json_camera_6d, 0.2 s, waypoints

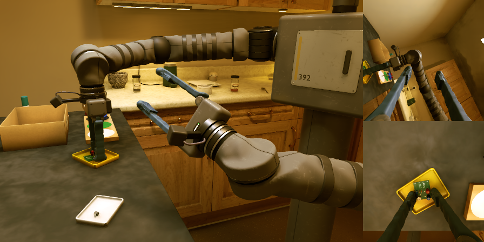R -240 89 793, -1 96 29, -48 -26 84, 41. L -53 -61 563, -66 -54 53, 52 -83 -19, 62. Camera 345, 1 -95 -30
{"right": {"position": [-0.240, 0.089, 0.793], "rotation": [-0.880, 0.134, -0.457, -0.476, -0.261, 0.840], "gripper": 0.041}, "left": {"position": [-0.053, -0.061, 0.563], "rotation": [-0.540, -0.150, -0.828, 0.524, -0.830, -0.192], "gripper": 0.062}}

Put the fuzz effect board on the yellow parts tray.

{"right": {"position": [-0.240, 0.088, 0.793], "rotation": [-0.879, 0.134, -0.457, -0.476, -0.258, 0.841], "gripper": 0.048}, "left": {"position": [-0.053, -0.060, 0.563], "rotation": [-0.540, -0.150, -0.828, 0.524, -0.830, -0.192], "gripper": 0.062}}
